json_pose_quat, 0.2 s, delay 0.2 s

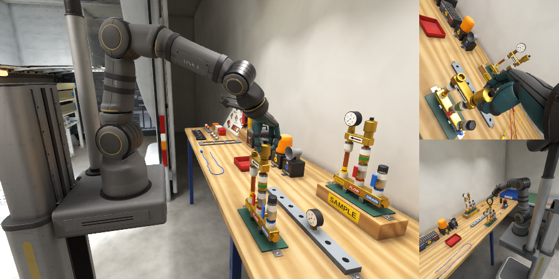R 460 -107 263, -1 0 -100, 96 28 -1, 25, tips 12 20 104, 20 57 105, 6 58 104. Base. Camera 188 -637 447, 20 94 -27, 98 -21 -1
{"arm": {"position": [0.460, -0.107, 0.263], "rotation": [0.003, -0.600, -0.800, 0.002], "gripper": 0.025, "thumb": [0.012, 0.020, 0.104], "index": [0.020, 0.057, 0.105], "middle": [0.006, 0.058, 0.104]}, "base": [0.000, 0.000, 0.000]}

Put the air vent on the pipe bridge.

{"arm": {"position": [0.460, -0.107, 0.262], "rotation": [0.004, -0.844, -0.536, 0.000], "gripper": 0.010, "thumb": [0.014, 0.034, 0.100], "index": [0.019, 0.051, 0.103], "middle": [0.005, 0.051, 0.102]}}
